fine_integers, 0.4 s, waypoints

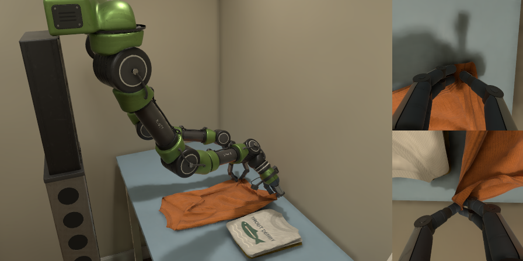R 670 -121 878, 44 3 -90, -13 99 -3, 0, tips 0 -3 141, 12 7 144, -12 7 144. L 629 147 821, 7 -2 -100, 93 -35 7, 6, tips 0 12 145, 12 -11 146, -12 -11 147. Base. Camera -47 -1130 1693, 32 86 -39, 93 -36 -3
66954,-12105,87771,-1868,26817,11,0,0,-314,14087,1152,680,14437,-1152,746,14442,62919,14685,82115,25378,17600,710,624,0,1214,14546,1151,-1110,14632,-1152,-1131,14664,0,0,0

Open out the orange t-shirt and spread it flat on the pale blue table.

66689,-8906,88941,1249,26365,1290,0,0,1334,13151,1151,-954,13629,-1151,-686,13682,62845,14850,82830,25367,17573,673,721,0,1244,14557,1152,-1135,14638,-1152,-1237,14687,5,2,0
